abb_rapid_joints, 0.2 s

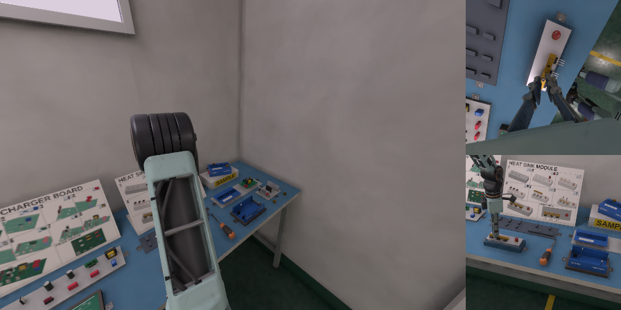R joints 36 30 4 115 -4 35 -136, 400 -231 921, 0 0 -100, -95 -30 0, 13. Torso joints 399. Base. Camera -33 56 1569, 46 -78 -42, -86 -50 0
MoveAbsJ [35.5,29.9,4.4,115.4,-4.3,35.0,-135.8], vmax, fine, tool0;
g_MoveTo 13.1;
Set_torso [399.2];
Set_base [0.0,0.0,0.0];

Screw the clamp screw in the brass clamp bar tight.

MoveAbsJ [40.6,30.3,10.6,115.5,-9.9,35.0,-154.4], vmax, fine, tool0;
Set_base [0.0,0.1,0.0];
